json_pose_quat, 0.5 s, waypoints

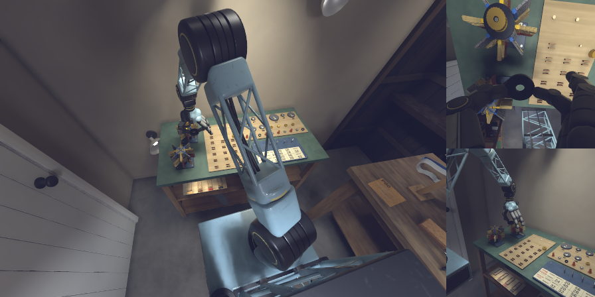R 729 174 191, 1 0 -100, -6 -100 0, 47, tips 0 -37 160, 30 97 175, 0 33 161, -30 101 174. Camera 13 184 904, 60 -16 -79, -26 -96 0
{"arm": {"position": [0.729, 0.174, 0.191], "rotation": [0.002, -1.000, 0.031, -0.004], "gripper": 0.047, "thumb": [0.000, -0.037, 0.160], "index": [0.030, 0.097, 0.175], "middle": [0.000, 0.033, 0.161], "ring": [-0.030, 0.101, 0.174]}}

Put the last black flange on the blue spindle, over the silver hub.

{"arm": {"position": [0.630, 0.259, 0.190], "rotation": [0.004, -0.990, -0.140, 0.001], "gripper": 0.032, "thumb": [0.000, -0.030, 0.157], "index": [0.030, 0.095, 0.176], "middle": [0.000, 0.021, 0.157], "ring": [-0.030, 0.097, 0.176]}}
